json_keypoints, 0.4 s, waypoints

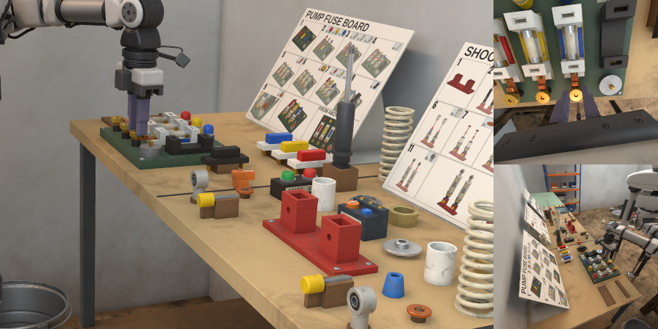R 531 -145 825, 0 1 -100, -45 -89 -1, 24. Base. Camera -728 -1085 1208, 84 46 -28, 50 -87 6
{"arm": {"points": [531.5, -146.8, 945.2, 540.8, -125.7, 825.4, 521.2, -164.6, 825.0]}, "base": [0.0, 0.0, 0.000]}

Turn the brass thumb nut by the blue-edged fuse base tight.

{"arm": {"points": [531.0, -146.6, 945.2, 539.7, -141.7, 825.2, 521.7, -150.3, 825.2]}}
